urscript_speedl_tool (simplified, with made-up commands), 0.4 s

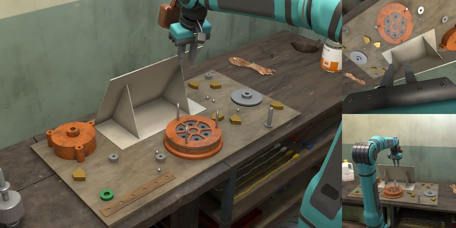R 46 573 1192, -10 98 20, -88 1 -47, 25. Camera 841, 0 54 84, 100 0 0

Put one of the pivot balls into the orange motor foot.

speedl(in_tool([0.156, 0.058, 0.084, 0.06, -0.23, 0.21]), a=5)
rq_move(198)
